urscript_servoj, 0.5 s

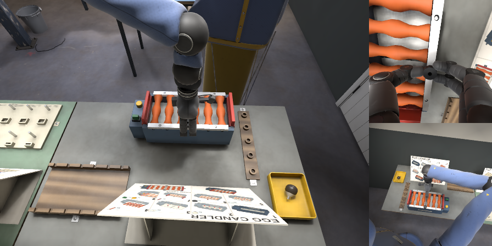R joints 106 24 -110 118 -72 7 163, 631 -25 949, 0 0 -100, 94 34 0, 16, tips 0 -24 158, 15 14 160, -15 16 160. Torso joints 697. Base. Camera 1013 112 1570, -52 -20 -83, -34 94 -2
servoj([1.8518, 0.4133, -1.9126, 2.0600, -1.2581, 0.1190, 2.8403])
rq_move(228)
set_thumb([0.000, -0.024, 0.158])
set_index([0.015, 0.014, 0.160])
set_middle([-0.015, 0.016, 0.160])
set_torso([0.697])
set_base([0.000, 0.000, 0.0000])

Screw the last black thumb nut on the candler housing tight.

servoj([1.8541, 0.4150, -1.9144, 2.0596, -1.2546, 0.1217, 2.7678])
rq_move(208)
set_thumb([0.000, -0.030, 0.159])
set_index([0.015, 0.022, 0.160])
set_middle([-0.015, 0.023, 0.160])
set_base([0.000, 0.000, 0.0001])
